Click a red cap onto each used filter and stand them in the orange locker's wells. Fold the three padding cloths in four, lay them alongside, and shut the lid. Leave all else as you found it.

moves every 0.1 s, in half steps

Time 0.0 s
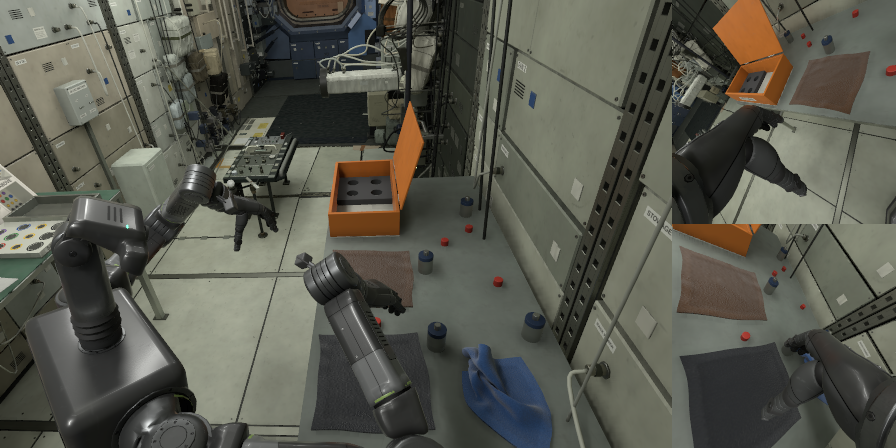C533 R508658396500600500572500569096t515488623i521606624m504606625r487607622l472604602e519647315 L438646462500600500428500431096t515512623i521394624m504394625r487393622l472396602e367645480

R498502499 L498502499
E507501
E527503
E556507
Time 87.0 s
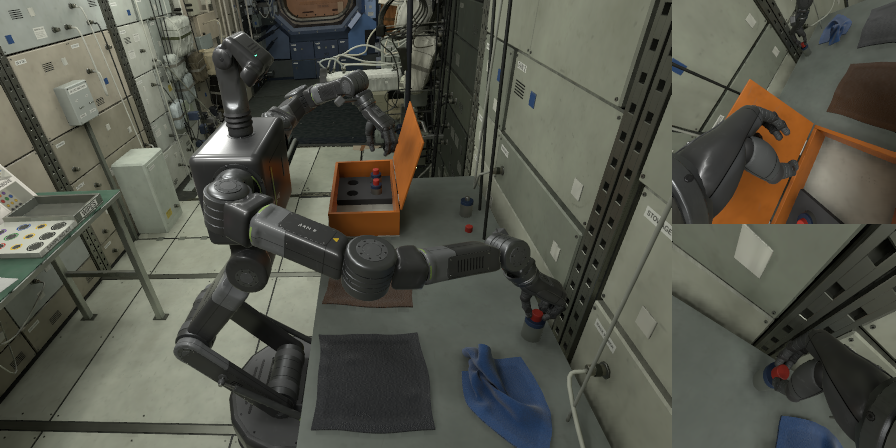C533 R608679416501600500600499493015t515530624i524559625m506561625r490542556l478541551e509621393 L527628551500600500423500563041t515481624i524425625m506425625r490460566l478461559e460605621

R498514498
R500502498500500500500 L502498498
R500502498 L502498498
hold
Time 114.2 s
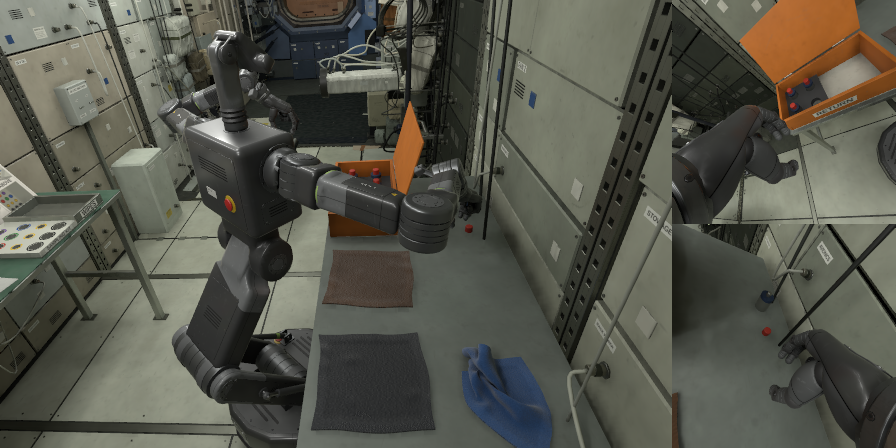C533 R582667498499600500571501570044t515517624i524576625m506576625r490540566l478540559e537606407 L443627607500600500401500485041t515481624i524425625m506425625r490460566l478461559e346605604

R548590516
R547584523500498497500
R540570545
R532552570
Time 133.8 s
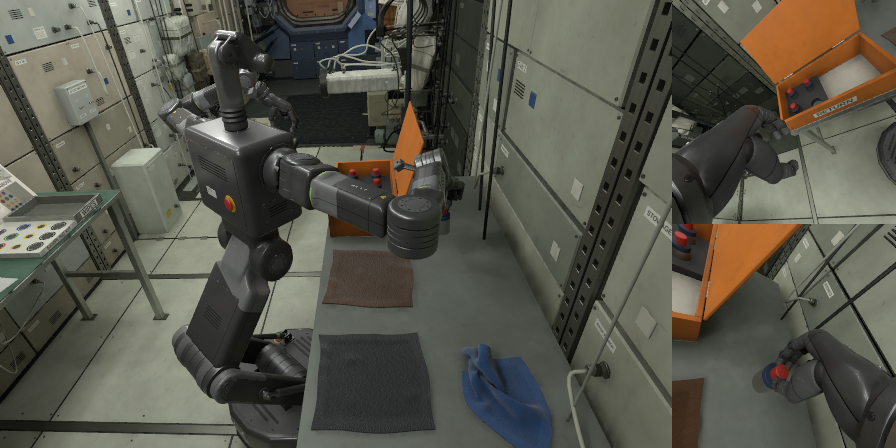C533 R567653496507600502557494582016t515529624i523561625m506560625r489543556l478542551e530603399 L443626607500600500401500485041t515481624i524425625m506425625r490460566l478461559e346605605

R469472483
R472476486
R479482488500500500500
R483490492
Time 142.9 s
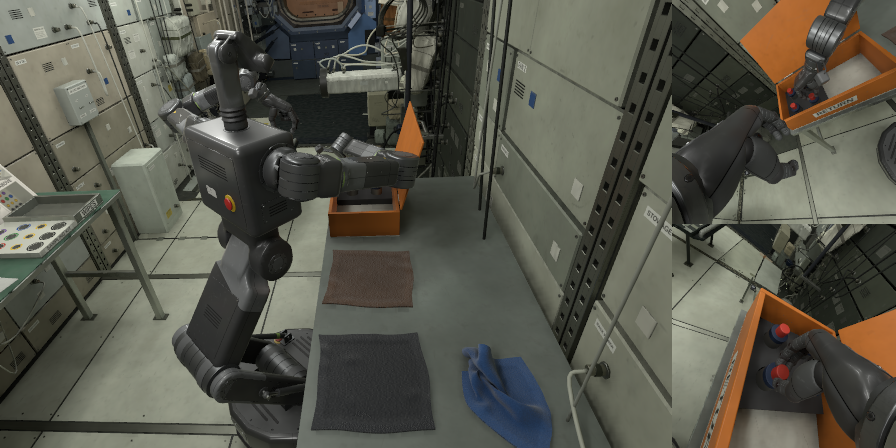C533 R503678597501600503533497594015t514529624i523560625m505559625r489543556l478542551e538625505 L443626608500600500401500485041t515481624i524425625m506425625r490460566l478461559e346605605

hold
hold
hold
hold
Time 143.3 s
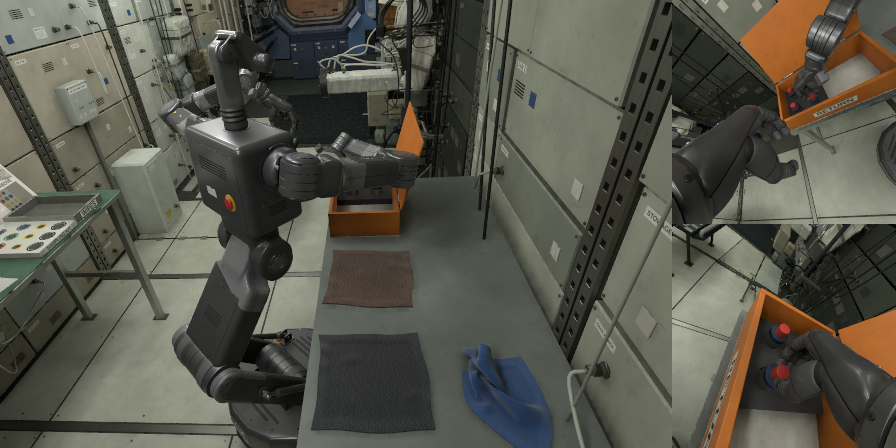C533 R503678597501600503533497594015t513530624i523560625m505560625r489543556l478542551e538625505 L443626608500600500401500484041t515481624i524425625m506425625r490460566l478461559e346605605

hold
R501502499t501515495i499492497m501492496
Rt500506499i500497499m500497499
Rt500499500i500501500m499500500
Rt500499500m499501500
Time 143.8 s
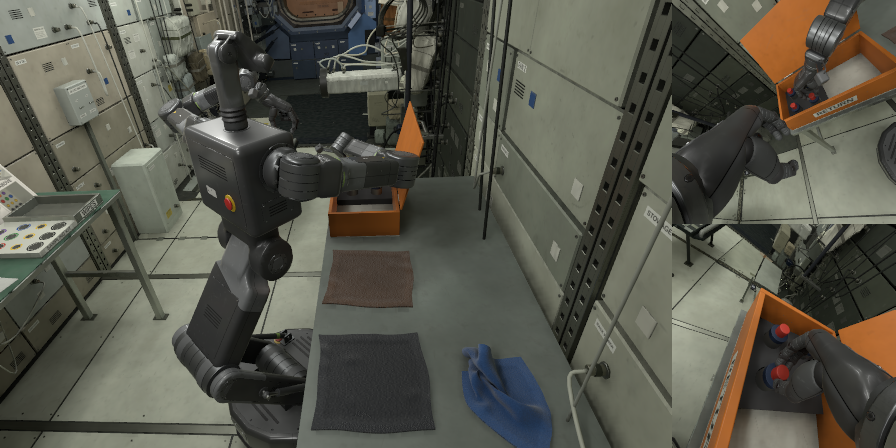C533 R503678597501600503533497594018t513527624i524561625m504560625r489543556l478542551e538625505 L443626608500600500401500485041t515481624i524425625m506425625r490460566l478461559e346605605

R500502497t500499500i499502500m500502500
Rt500499500i500503500m500503500
Rt500496500i500506500m500507500r500500501l500500501
Rt501490500i500512501m501512500r500500503l500499504
Rt502492500r500499504l501497504
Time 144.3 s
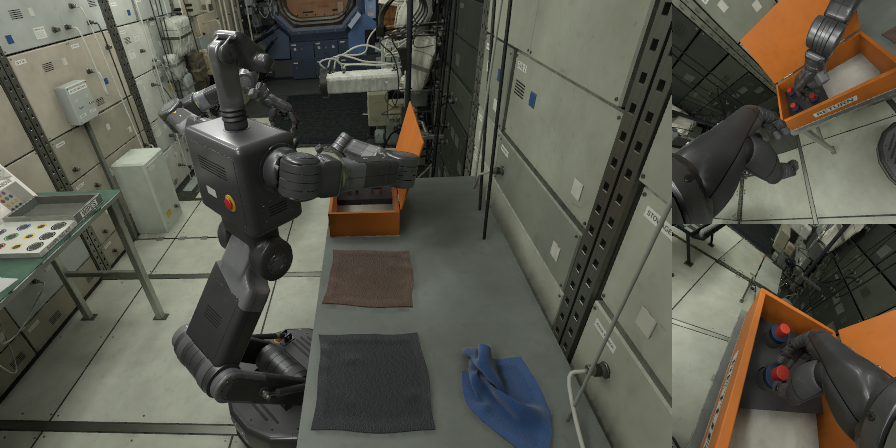C533 R503678597501600503533497594030t513523624i523568625m504568625r490542557l478541552e538625505 L443626608500600500401500485041t515481624i524425625m506425625r490460566l478461559e346605605

Rt502497500i500506500r500498507l500499504
Rm501502500r500499504l500500502
Rr500501503l500500502
Rr500500502l501500502
hold
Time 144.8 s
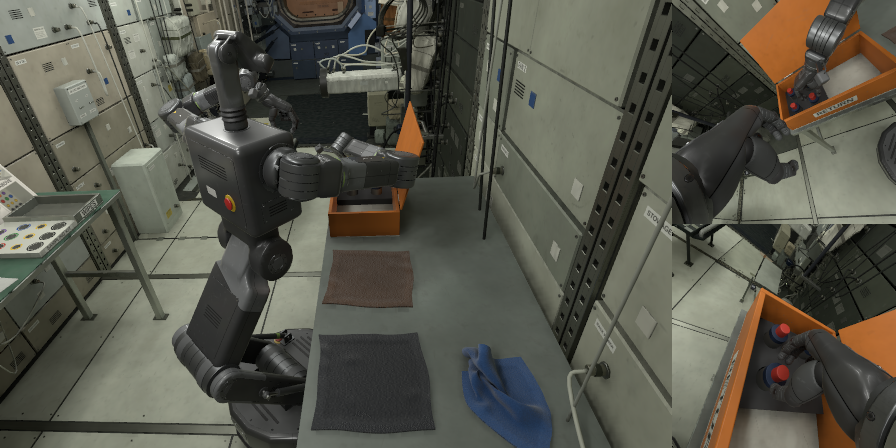C533 R503678597501600503533497594039t515520624i523574625m506574625r490541564l478540557e538625505 L443626608500600500401500485041t515481624i524425625m506425625r490460566l478461559e346605605

Rl501500502
Rr500500502
hold
Rr500499501l500499501
R501494499
R500482497
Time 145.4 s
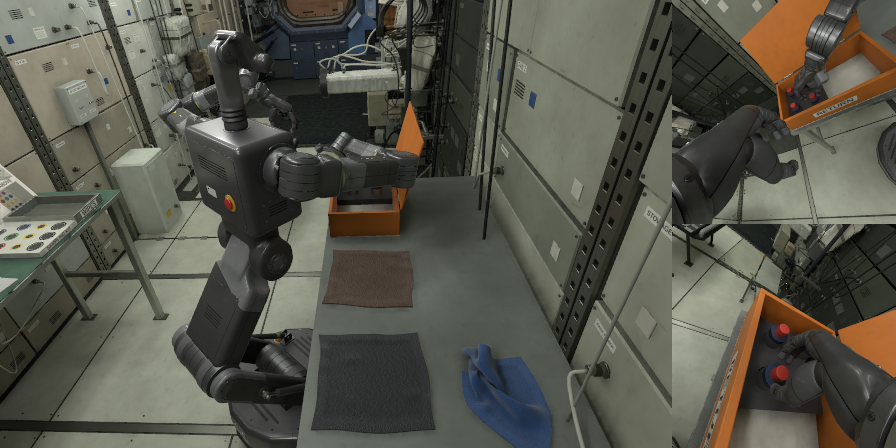C533 R503677597501600503533497594039t515520624i523574625m506574625r490540566l478539559e538625505 L443626608500600500401500485041t515481624i524425625m506425625r490460566l478461559e346605605

R500466497
R500450497
R500436494
R501428484
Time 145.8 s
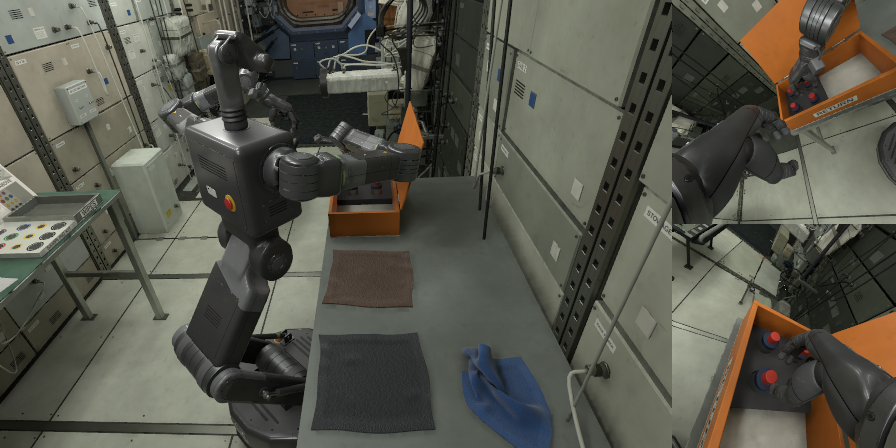C533 R503667596501600503533497594039t515520624i523574625m506574625r490540566l478539559e539620505 L443626608500600500401500485041t515481624i524425625m506425625r490460566l478461559e346605605

R501430467499502501500
R503438448497506500500
R505448435497510500500
R505456429497510500500
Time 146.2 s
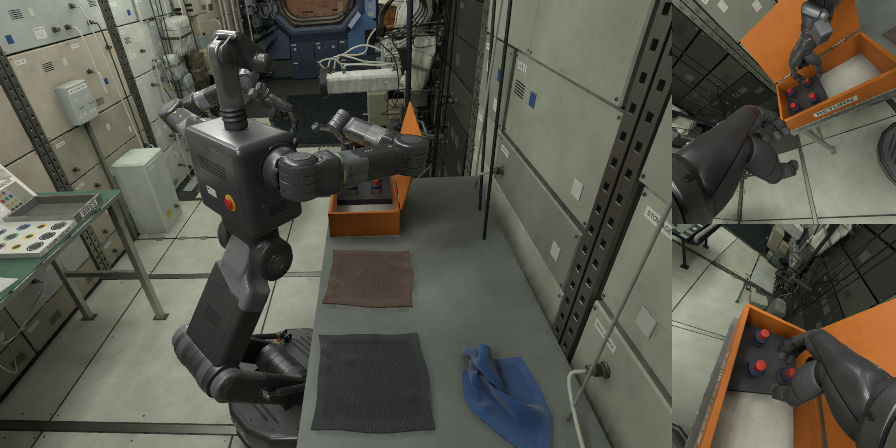C533 R504654586501600502537498593039t515520624i523574625m506574625r490540566l478539559e544613501 L443626608500600500401500485041t515481624i524425625m506425625r490460566l478461559e346605605

R505460429496510501500
R503464433496508501500
R502468443499508501500
R502476455499506501500
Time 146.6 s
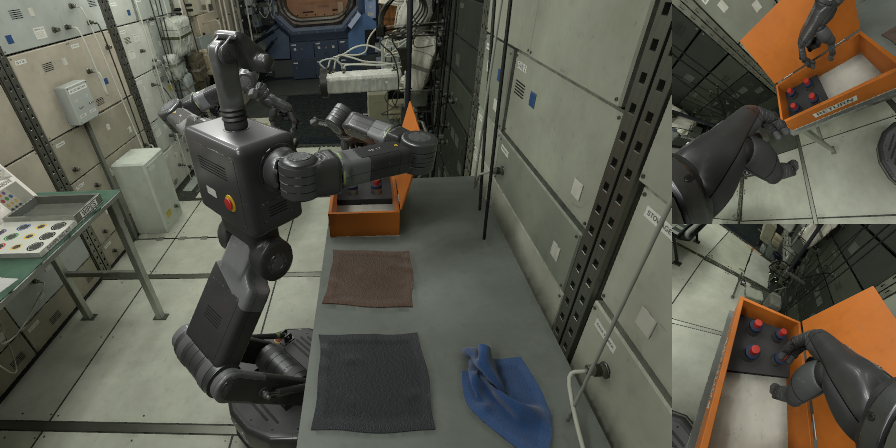C533 R504647574500600501542499591039t515520624i523574625m506574625r490540566l478539559e548609494 L443626608500600500401500485041t515481624i524425625m506425625r490460566l478461559e346605605

R502486469
hold
hold
hold
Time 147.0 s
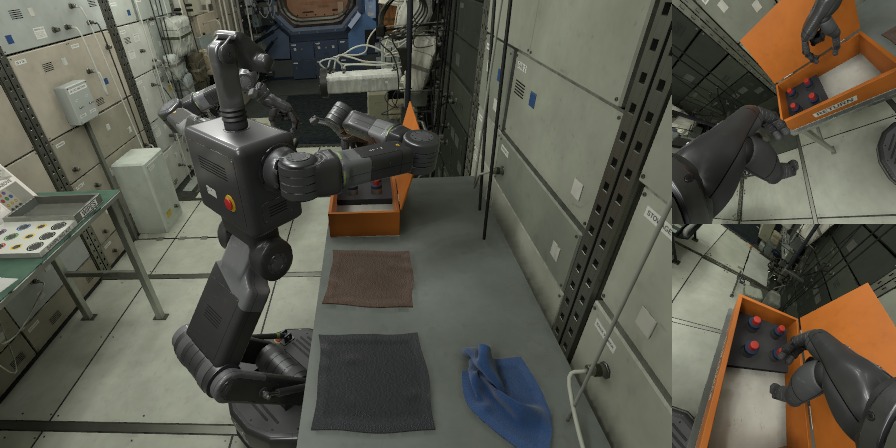C533 R504646572500600500543500590039t515520624i523574625m506574625r490540566l478539559e549607491 L443626608500600500401500485041t515481624i524425625m506425625r490460566l478461559e346605604

hold
hold
B499500498
B496501491
B491501480
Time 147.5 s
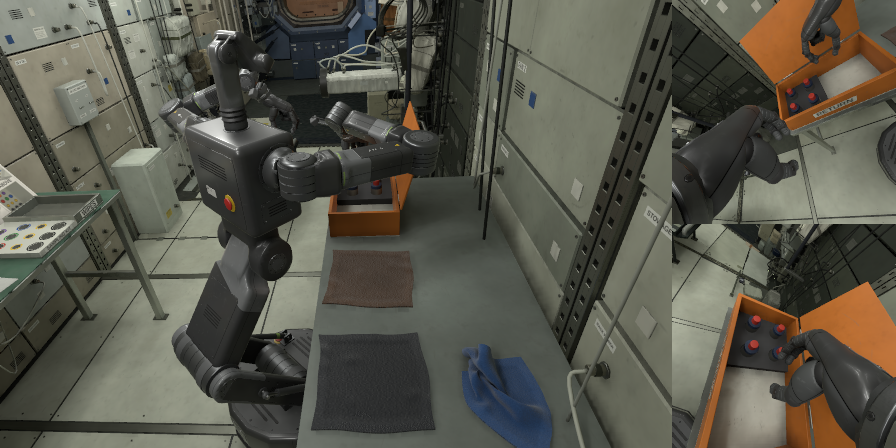C533 R505646571500600500544500590039t515520624i523574625m506574625r490540566l478539559e548607490 L444626607500600500401500486041t515481624i524425625m506425625r490460566l478461559e347605605

B485502468
B480503458
B476505448
B472506440
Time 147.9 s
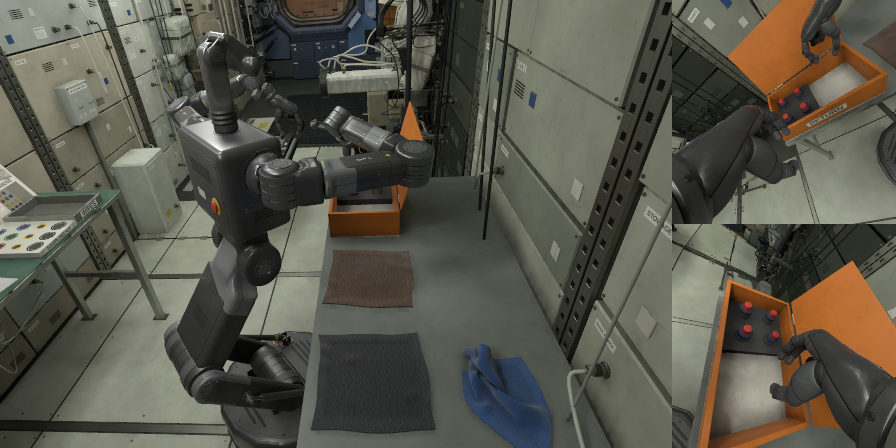C533 R506646557500600500554500584039t515520624i523574625m506574625r490540566l478539559e540607472 L450626600500600500400500498041t515481624i524425625m506425625r490460566l478461559e353605610

B469506433
B467506428
B465507424
B464507421
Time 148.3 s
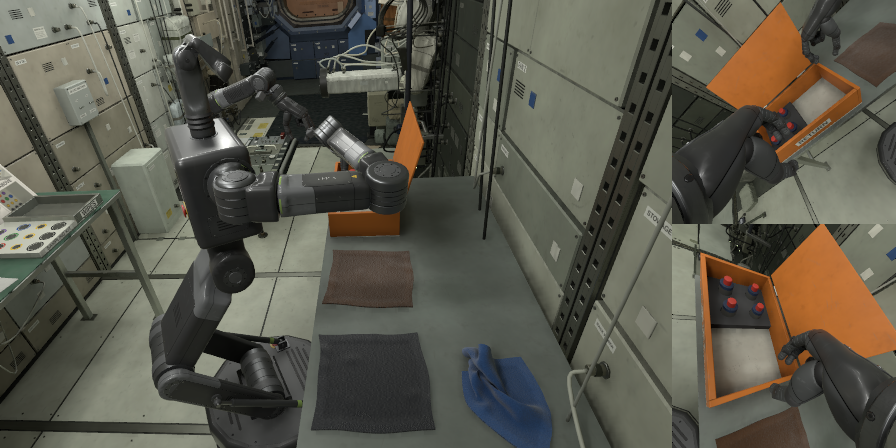C533 R506646532499600500571500570039t515520624i523574625m506574625r490540566l478539559e520607441 L460626587500600500402499519041t515481624i524425625m506425625r490460566l478461559e368605617

B464507421
B464508423
B465508425
B468507430
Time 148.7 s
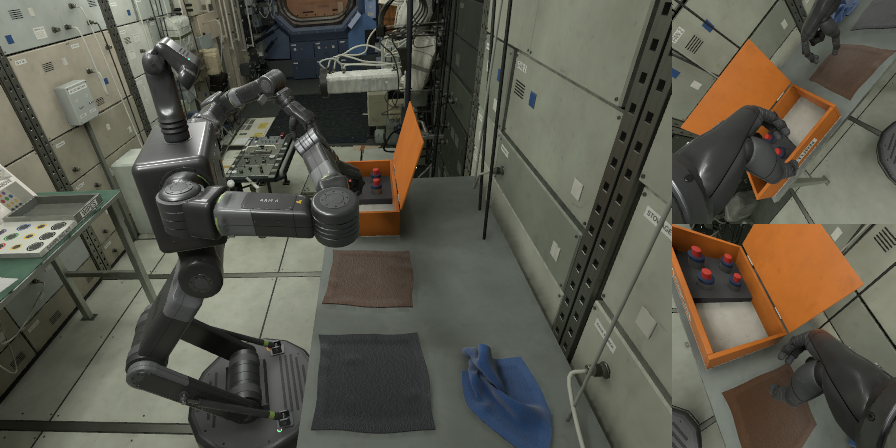C533 R497645506500600500585500552039t515520624i523574625m506574625r490540566l478539559e491607415 L465626570500600500409500541041t515481624i524425625m506425625r490460566l478461559e383605621

B471506436
B474505443
B478504451
B482503462
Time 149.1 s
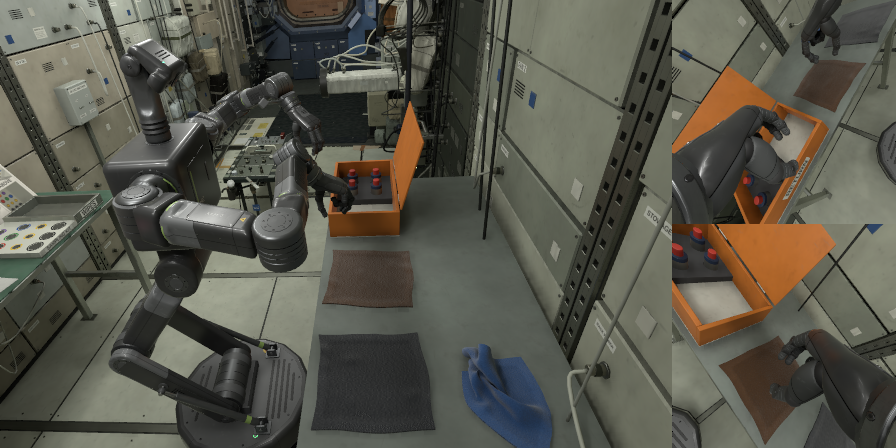C533 R488646488500600500593500536039t515520624i523574625m506574625r490540566l478539559e466607399 L468626557500600500418500557041t515481624i524425625m506425625r490460566l478461559e396605621

B487502473
B493501484
hold
hold
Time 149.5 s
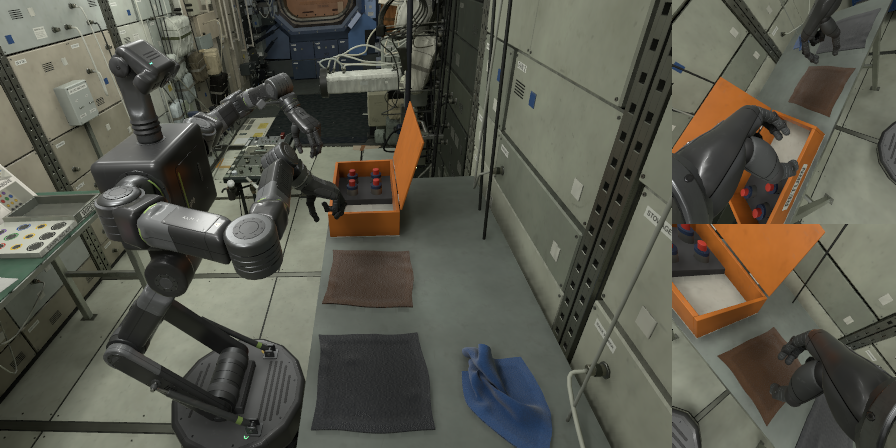C533 R484646484500600500595500531039t515520624i523574625m506574625r490540566l478539559e457607396 L468626553500600500421500561041t515481624i524425625m506425625r490460566l478461559e400605621

hold
hold
R496500498
hold
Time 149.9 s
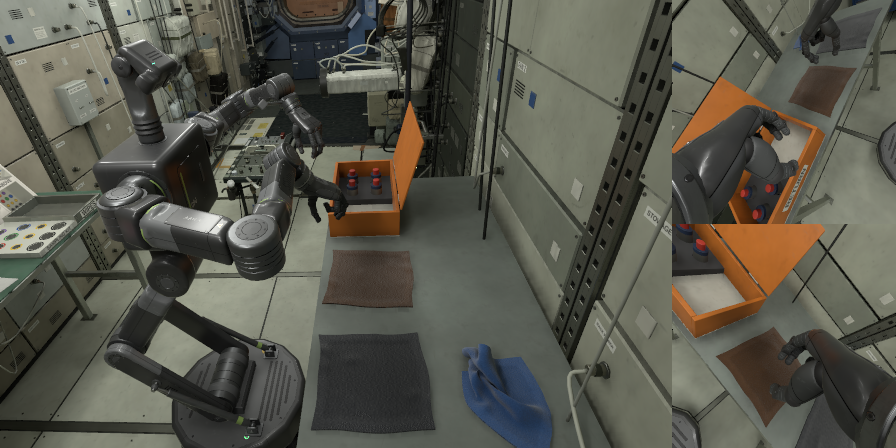C533 R485646483500600500595500531039t515520624i523574625m506574625r490540566l478539559e457607396 L469626553500600500421500561041t515481624i524425625m506425625r490460566l478461559e400605621

hold
hold
hold
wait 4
R500502496t500501500m500499500 L500502496
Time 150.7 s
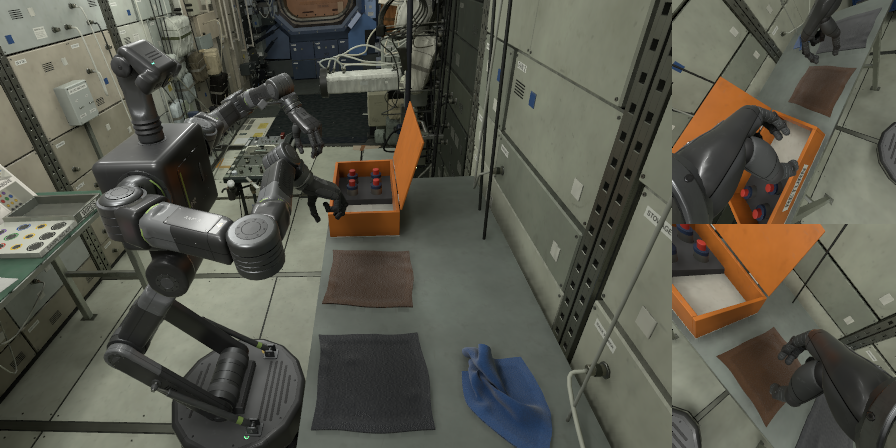C533 R485646483500600500595500531039t515520624i523574625m506574625r490540566l478539559e457607396 L469626553500600500421500561041t515481624i524425625m506425625r490460566l478461559e400605621

R506504490t500502500 L508506488i500501500m500501500
R513508483t501510499i500496500m500495499r500501499l501501499 L519512477500498500500t500495500i500502500m500502500
R523514473t500502500i500499500m500499500r500501500l501500500 L535520463500496500500t500499500
R531518465500502500500t500509498i500495499m500495498r500500499l501500499 L546526452500494500500t500497500
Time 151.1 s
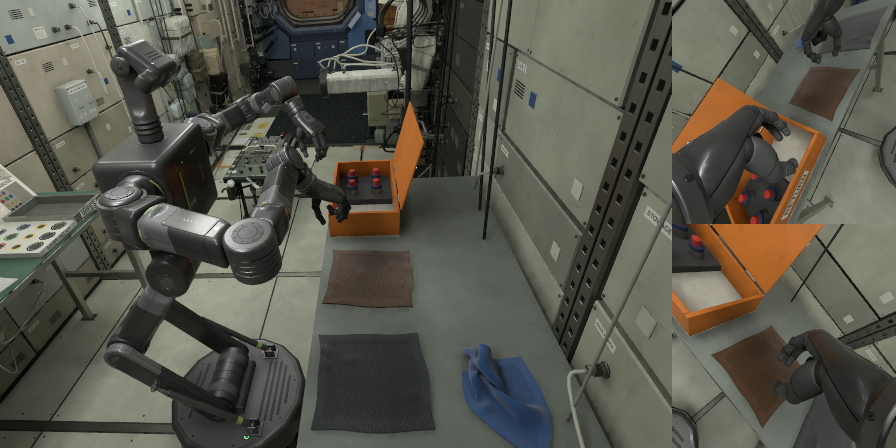C533 R488647480500600500595500531031t516525624i523572625m506571625r490541566l479539559e456608394 L473629548500600500420500560037t515479624i524427625m506427625r490460566l478461559e407609619

R538520456t499497500i500499500m500500501r500500501l500500501 L554532442500492500500t501490498i499505499m500505499r500500498l501500498
R542520452 L559534436500492500500t500499500i500500501m501500500r501500500l501500500
R542520450m500502501 L559536434502492498500t500493499i500504500m500504499r500500499l501500499
R542522450500502500500 L561536434502492498500t499504501i501500500m500499501r500500501l500500501
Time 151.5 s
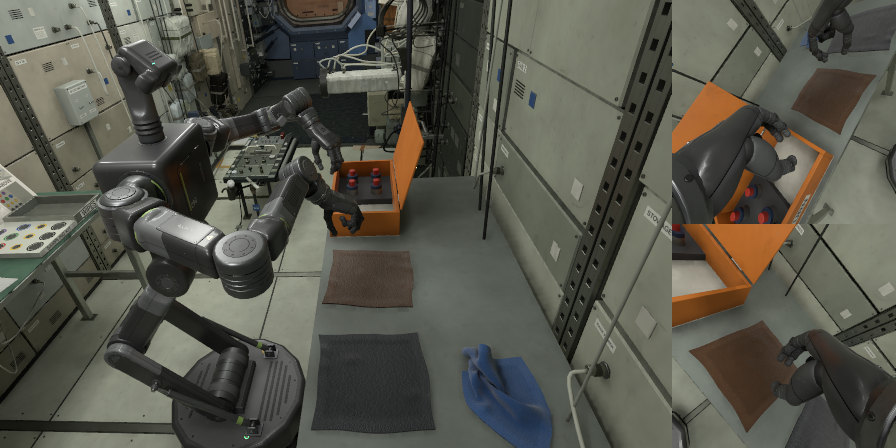C533 R496651471500600500595500530033t515523624i523571625m506571626r490541566l478539560e453610387 L485635536499600500417499555028t515473623i524430625m506430624r490460565l479461559e425618611

R540522452 L559536436500492498500m500500501
R542520452 L560536436500492498500i500499500
R542520452500502498500 L559536436500492498500
R542522452 L562536438500492498500
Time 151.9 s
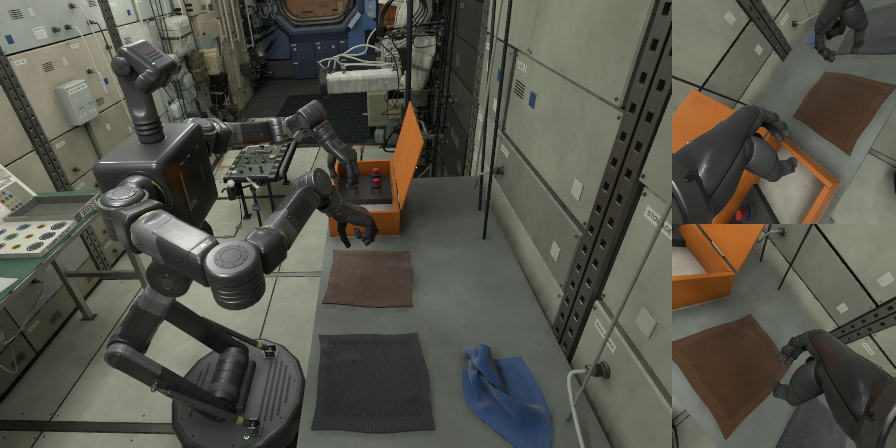C533 R505655462500600500596500529033t515523624i523571625m506571625r490541566l478539560e450612382 L498642523499600500414499550033t515477624i524429625m506429626r490460566l479461559e439625599

R542526454500502500500 L564540443500492498500
R544528460500502500500 L566544447500494498500
R547530466500504500500 L566546453500496498500
R549534472 L569550461
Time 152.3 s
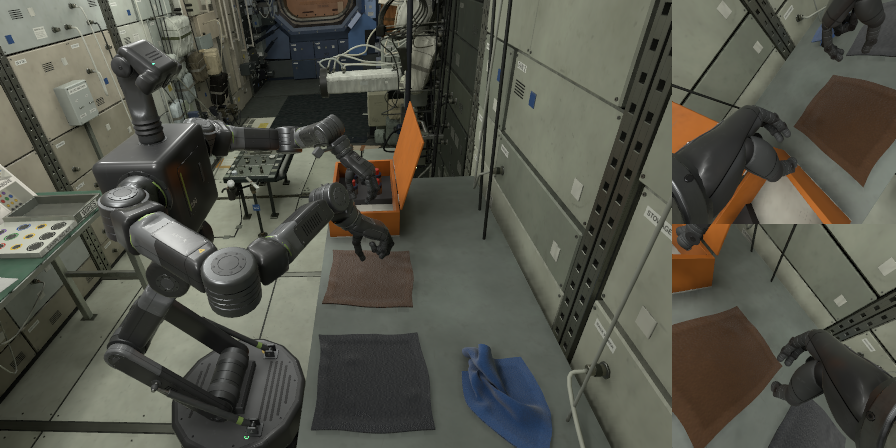C533 R515660454499600500596501528033t515523624i523571625m506571625r490541566l478539560e448614380 L511651513500600500412499547033t515477624i524429625m506429626r490460566l479461559e448629587

R549538478 L571552465500496498500e530510451
R549540482500502498500 L571552467
R549542486 L573552467500496498500
R548544490500504498500 L573554469
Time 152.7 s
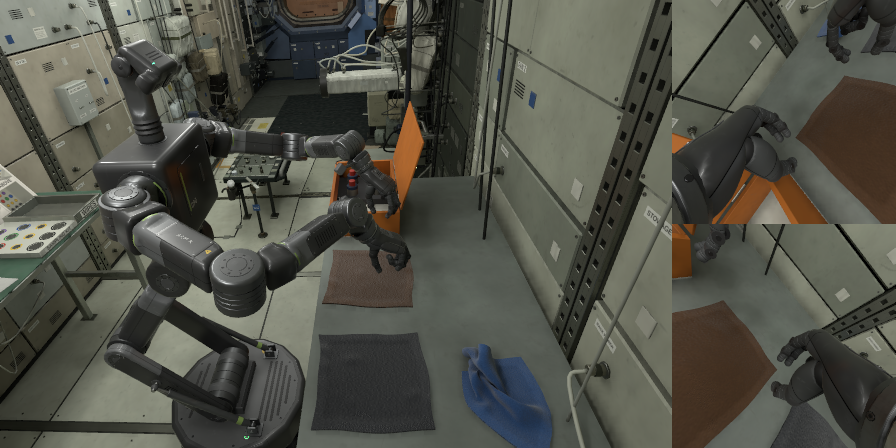C533 R525668451499600500596501526033t515523624i523571625m506571625r490541566l478539560e450617383 L526661506499600501411499545033t515477624i524429625m506429626r490460566l479461559e454632577

R544546492 L569556471500496498500
R542550492 L565560473
R534556493500502498500 L553570478
R526558495 L539580482498498498500
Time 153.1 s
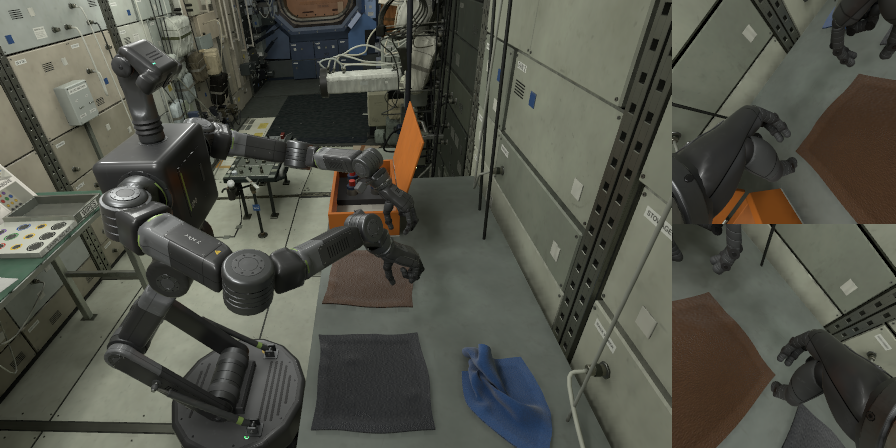C533 R533679449500600500597500525033t515523624i523571625m506571625r490541566l478539560e452621388 L538674501499600501410499544033t515477624i524429625m506429626r490460566l479461559e458635565

R512558498 L522582491
R504554500 L508578498
R498544500 L500564504500500498500
R498532502 L498548502
